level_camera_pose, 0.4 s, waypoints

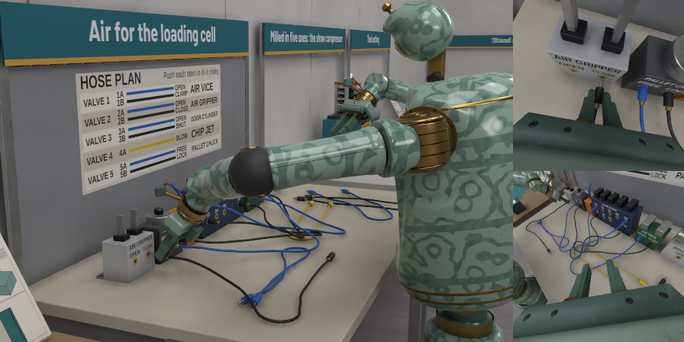R 252 264 1914, -65 64 -41, -52 1 85, 28. L -221 477 1400, -54 82 22, 38 0 92, 14. Base. Camera 532, 0 20 98, 100 0 0
R563566729435564459448501585028 L445619600446582522538500592014 B500500500

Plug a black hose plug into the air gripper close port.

R563566729435564459448501585029 L441619602447582523539500592008
